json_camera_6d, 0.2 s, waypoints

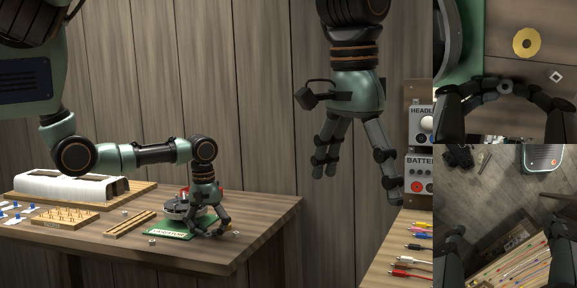R 186 47 694, 7 98 21, -39 -17 91, 126, tips 0 -75 146, 12 74 147, -12 74 147. L -22 240 1376, 7 98 21, 90 2 -43, 18, tips 0 20 130, 12 -15 131, -12 -15 131. Base. Camera 1323, -7 -98 -21
{"right": {"position": [0.186, 0.047, 0.694], "rotation": [-0.919, 0.142, -0.369, -0.389, -0.165, 0.906], "gripper": 0.126, "thumb": [0.000, -0.075, 0.146], "index": [0.012, 0.074, 0.147], "middle": [-0.012, 0.074, 0.147]}, "left": {"position": [-0.022, 0.240, 1.376], "rotation": [0.421, -0.218, 0.880, 0.904, 0.023, -0.427], "gripper": 0.018, "thumb": [0.000, 0.020, 0.130], "index": [0.012, -0.015, 0.131], "middle": [-0.012, -0.015, 0.131]}, "base": [0.000, 0.000, 0.000]}

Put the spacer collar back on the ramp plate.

{"right": {"position": [0.185, 0.047, 0.695], "rotation": [-0.919, 0.143, -0.368, -0.389, -0.164, 0.907], "gripper": 0.126, "thumb": [0.000, -0.075, 0.146], "index": [0.012, 0.074, 0.147], "middle": [-0.012, 0.074, 0.147]}, "left": {"position": [-0.022, 0.241, 1.376], "rotation": [0.421, -0.218, 0.880, 0.904, 0.023, -0.427], "gripper": 0.003, "thumb": [0.000, 0.017, 0.128], "index": [0.012, -0.012, 0.129], "middle": [-0.012, -0.013, 0.130]}, "base": [0.000, 0.000, 0.000]}
